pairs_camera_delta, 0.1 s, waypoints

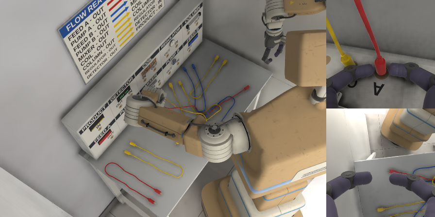R 463 -208 1414, 22 61 76, -73 62 -29, 22, tips 0 -20 130, 0 19 130. L -68 -42 1598, -19 -1 98, -58 81 -10, 18, tips 0 18 130, 0 -17 131. Base. Camera 1390, -9 -50 -86

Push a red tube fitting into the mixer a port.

R: position x=+0 y=+0 z=+0 grip=+1 thumb thumb_x=+0 thumb_y=+0 thumb_z=+0 index index_x=+0 index_y=+0 index_z=+0 | L: position x=+13 y=+8 z=-1 grip=-1 thumb thumb_x=+0 thumb_y=+0 thumb_z=+0 index index_x=+0 index_y=+0 index_z=+0 | base forward=+0 left=+0 turn_left=+0.0
